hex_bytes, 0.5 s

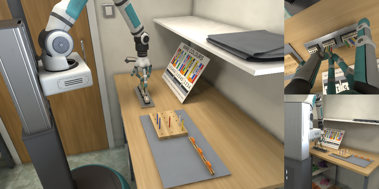R -13 503 1125, 0 100 -2, 90 1 45, 1, tips 0 -7 146, 100 -32 140, 5 6 147, -6 7 147, -89 -29 145. Base. Camera 630, -2 48 88, 100 4 0

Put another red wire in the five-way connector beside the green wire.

7FF7F786F800800800FFF7F380280080080080080980A80D7FE7F07FF800800800800800800
